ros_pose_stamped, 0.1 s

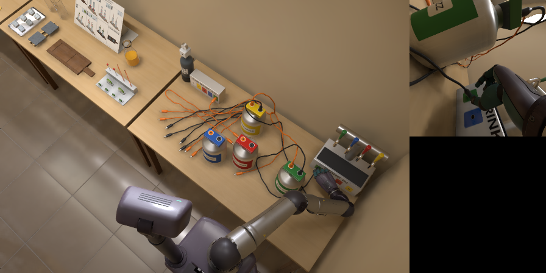R 702 -105 862, 60 39 -70, 2 87 50, 11, tips 16 28 124, 15 66 125, 7 43 72, -10 40 62, -22 40 56. Base. Camera -78 -83 2588, 31 29 -91, 63 -77 -4
pose: {position: {x: 0.7018, y: -0.1047, z: 0.8621}, orientation: {x: 0.090, y: 0.918, z: 0.242, w: 0.301}}
gripper: {position: 0.0112}
thumb: {thumb_x: 0.0156, thumb_y: 0.0283, thumb_z: 0.1240}
index: {index_x: 0.0155, index_y: 0.0659, index_z: 0.1253}
middle: {middle_x: 0.0068, middle_y: 0.0432, middle_z: 0.0720}
ring: {ring_x: -0.0097, ring_y: 0.0403, ring_z: 0.0624}
little: {little_x: -0.0220, little_y: 0.0404, little_z: 0.0559}
base: {forward: 0.0000, left: 0.0000, turn_left: 0.000}

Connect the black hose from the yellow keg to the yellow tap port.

pose: {position: {x: 0.6672, y: -0.1246, z: 0.8935}, orientation: {x: 0.180, y: 0.921, z: 0.195, w: 0.285}}
gripper: {position: 0.0110}
thumb: {thumb_x: 0.0155, thumb_y: 0.0285, thumb_z: 0.1240}
index: {index_x: 0.0160, index_y: 0.0659, index_z: 0.1252}
middle: {middle_x: 0.0058, middle_y: 0.0433, middle_z: 0.0735}
ring: {ring_x: -0.0097, ring_y: 0.0399, ring_z: 0.0648}
little: {little_x: -0.0217, little_y: 0.0401, little_z: 0.0569}
base: {forward: 0.0000, left: 0.0001, turn_left: 0.000}
